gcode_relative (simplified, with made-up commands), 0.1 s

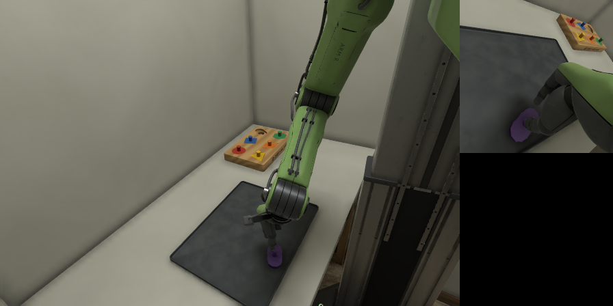R 152 -323 70, 9 8 -99, -79 -61 -12, 14, tips 15 26 125, 15 68 125, 6 44 74, -10 40 66. Base. Camera 591 -151 632, -73 -44 -52, -47 88 -9

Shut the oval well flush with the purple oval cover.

G91 G1 X0.5 Y5.1 Z-3.4 A-0.6 B1.1 C-2.9 S14.1
